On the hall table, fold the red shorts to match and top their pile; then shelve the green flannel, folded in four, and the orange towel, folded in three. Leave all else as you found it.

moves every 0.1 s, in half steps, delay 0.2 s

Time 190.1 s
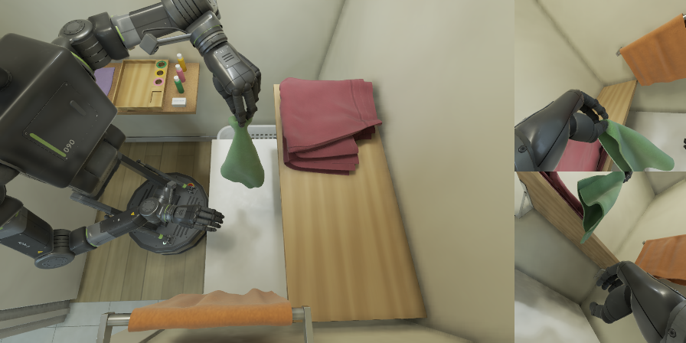C567 R473705293585549482548413492033t515524624i521572625m504572625r487573622l472575610e349700268 L496607327520594471436535568000t516457623i525442626m505454621r490457556l478458551e465612425

R495490495526504499500 L502528477504478511500
R493490495526504499500 L502528479504478511500
R493492495526506499500 L502528479506480511500
R495492495526506499500 L501528480506480513500
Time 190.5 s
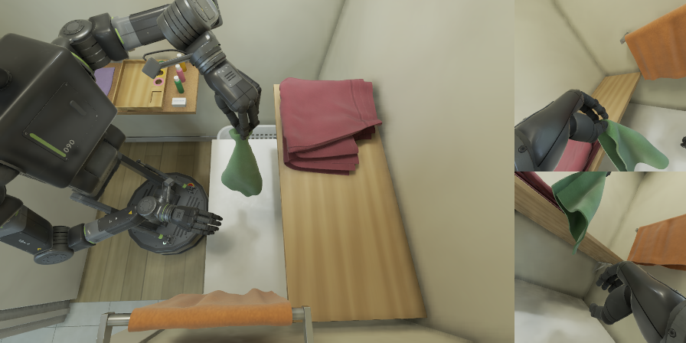C567 R472703292585552488548416475036t515521624i521572625m504572625r487573622l472575610e347700271 L497614323516596477424527559000t516457623i525443626m505454621r490457556l478458551e467611419

R495490495527506501500 L501528480504480513500
R493490495527504501500 L502528479504478511500
R493490495526504499500 L502528479506480511500
R493492495526506499500 L501528480506480511500
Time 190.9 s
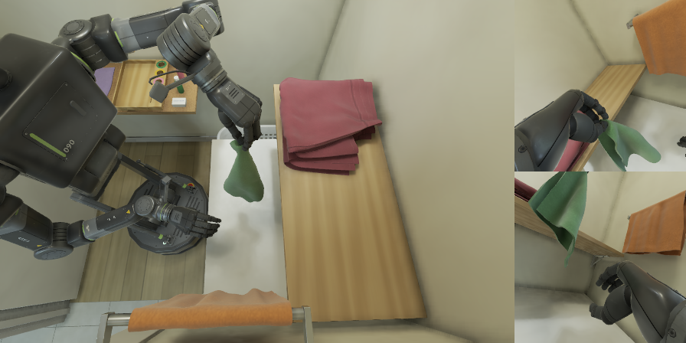C567 R471702291584554496547423456036t515521624i521572625m504572625r487573622l472575610e345701275 L497621318510598483413517547000t516457623i525443626m505454621r490457556l478458551e469611410

R493492495526506499500 L501528482504480511500
R493492495526506499500e501500494 L501528482504478511500
R493492493526506499500e506498479 L503528481504478511500e504494463
R495490493526504499500e504498485 L502528479506480511500
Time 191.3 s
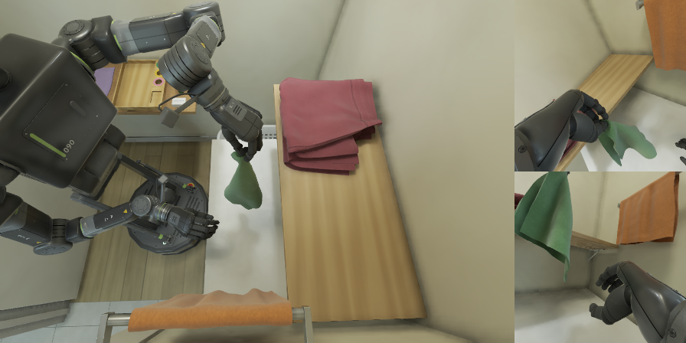C567 R470701291584554502545432442036t515521624i521572625m504572625r487573622l472575610e344701277 L498626315505599486407509536000t515457623i525443626m505454621r490457556l478458551e470611405

R495492495527504501500e498500502 L502528479506480513500
R493492497526504499500e496500511 L501528480504480513500t503480491
R493492497526506499500 L501528482504480511500
R493492495526506499500 L501528482504480511500
